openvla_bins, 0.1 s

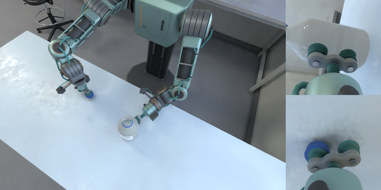R -297 -16 757, -7 48 88, -89 -43 17, 0. L -32 119 637, -73 62 -29, 2 43 90, 0. Camera 1589, 5 -49 -87

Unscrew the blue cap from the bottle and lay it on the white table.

128 130 131 128 128 128 0 142 140 123 128 127 125 0
